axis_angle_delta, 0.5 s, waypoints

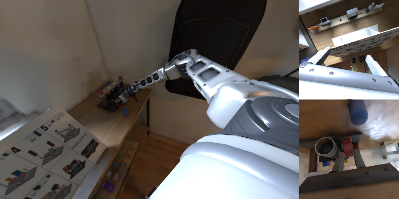R 637 -221 89, 64 40 -65, -54 84 -2, 29. L 392 281 337, 15 0 -99, 0 -100 0, 110. Base. Head -40 41. Camera 105 -54 538, 58 -48 -66, -64 -76 0

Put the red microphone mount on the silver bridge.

right position: 0.1 -0.1 6.1; rotation: -0.68 -0.35 0.65 38.2; gripper: 2.5
left position: 0.0 0.0 0.0
base: 0.0 0.0 0.0
